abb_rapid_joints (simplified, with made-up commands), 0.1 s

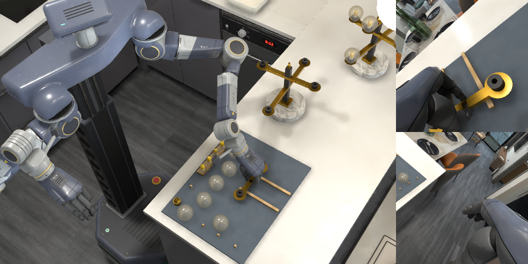R joints 91 86 -36 111 99 -105 12, 342 -370 392, 1 0 -100, 99 15 1, 96, tips 15 -12 123, 21 106 124, 4 106 125, -13 107 122, -28 104 102. L joints 39 71 -106 88 35 -57 72, 563 151 33, 0 0 -100, -100 -5 0, 4, tips 16 -33 124, 16 -59 126, 7 -45 63, -11 -43 56, -22 -41 51. Torso joints 702. Base. Camera 1111 -613 1614, -43 41 -80, 76 64 -8
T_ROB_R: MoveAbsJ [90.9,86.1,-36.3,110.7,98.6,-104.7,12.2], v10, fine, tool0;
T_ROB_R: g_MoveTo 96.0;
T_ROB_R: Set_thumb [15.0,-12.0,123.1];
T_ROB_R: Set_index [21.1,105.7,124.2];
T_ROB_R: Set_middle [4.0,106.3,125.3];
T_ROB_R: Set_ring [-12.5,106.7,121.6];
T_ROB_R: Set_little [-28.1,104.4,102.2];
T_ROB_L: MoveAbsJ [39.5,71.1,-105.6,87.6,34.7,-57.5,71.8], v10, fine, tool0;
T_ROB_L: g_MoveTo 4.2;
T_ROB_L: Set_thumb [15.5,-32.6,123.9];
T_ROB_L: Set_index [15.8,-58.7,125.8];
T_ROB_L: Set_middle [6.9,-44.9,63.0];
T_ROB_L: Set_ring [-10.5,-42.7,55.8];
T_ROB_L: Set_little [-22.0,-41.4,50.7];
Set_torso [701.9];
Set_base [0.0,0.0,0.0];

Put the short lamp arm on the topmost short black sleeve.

T_ROB_R: MoveAbsJ [91.0,86.1,-36.3,110.8,98.6,-104.7,12.3], v10, fine, tool0;
T_ROB_L: MoveAbsJ [40.8,74.2,-102.9,91.1,38.3,-60.5,69.9], v200, fine, tool0;
T_ROB_L: g_MoveTo 0.0;
T_ROB_L: Set_thumb [19.3,-65.8,107.9];
T_ROB_L: Set_index [22.5,-24.3,107.0];
T_ROB_L: Set_middle [6.9,-45.0,62.9];
T_ROB_L: Set_ring [-10.8,-42.9,55.6];
T_ROB_L: Set_little [-21.6,-41.4,50.5];
